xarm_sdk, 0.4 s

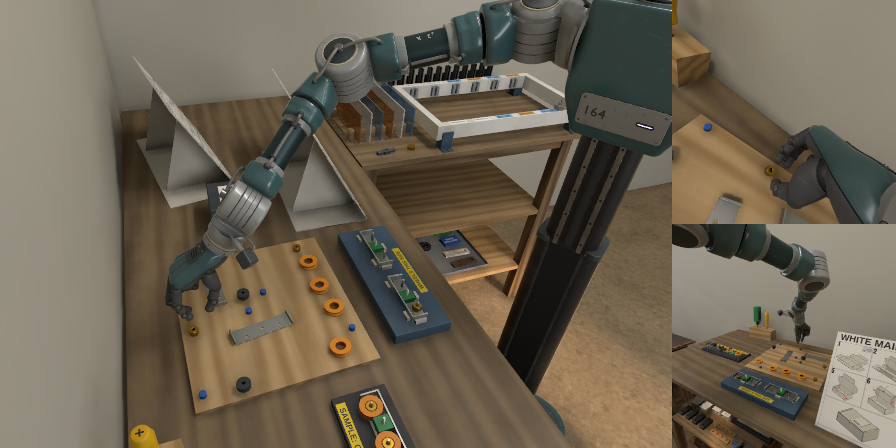R 635 -453 78, -1 1 -100, 87 -49 -1, 22, tips 15 28 125, 23 65 126, 6 66 126, -10 41 66, -21 40 59. Base. Camera 968 119 754, -63 -49 -60, -64 77 4
arm.set_servo_cartesian([634.9, -453.3, 77.7, -179.4, -0.2, 60.6])
arm.set_gripper_position(196)
arm.move_thumb(15.3, 28.5, 124.5)
arm.move_index(23.5, 65.3, 125.8)
arm.move_middle(6.2, 65.8, 125.7)
arm.move_ring(-9.8, 40.5, 66.1)
arm.move_little(-21.4, 39.5, 59.1)
base.move(0.0, 0.0, 0.0)

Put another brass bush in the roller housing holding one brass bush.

arm.set_servo_cartesian([647.2, -464.0, 59.7, -179.7, 0.0, 60.5])
arm.set_gripper_position(197)
arm.move_thumb(15.5, 28.3, 124.5)
arm.move_ring(-9.8, 40.5, 66.3)
arm.move_little(-21.2, 39.5, 58.4)
base.move(-0.1, 0.0, 0.0)
